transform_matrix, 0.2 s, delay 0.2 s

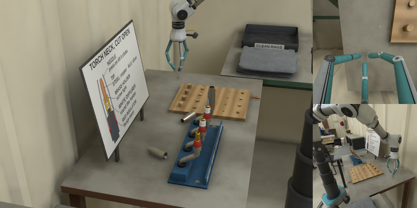R 310 -723 58, 0 0 -100, 86 51 0, 22, tips 0 -17 199, 14 9 199, -15 9 199. Base. Camera 831 1052 869, -20 -86 -48, -97 24 -2
matrix: -0.509 0.861 0.001 0.310 0.861 0.509 0.003 -0.723 0.002 0.002 -1.000 0.058; gripper: 0.022; thumb: 0.000 -0.017 0.199; index: 0.014 0.009 0.199; middle: -0.015 0.009 0.199
base: 0.000 0.000 0.000

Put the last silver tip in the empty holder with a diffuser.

matrix: -0.509 0.861 0.001 0.310 0.861 0.509 0.003 -0.722 0.002 0.002 -1.000 0.044; gripper: 0.021; thumb: 0.000 -0.016 0.199; index: 0.015 0.009 0.199
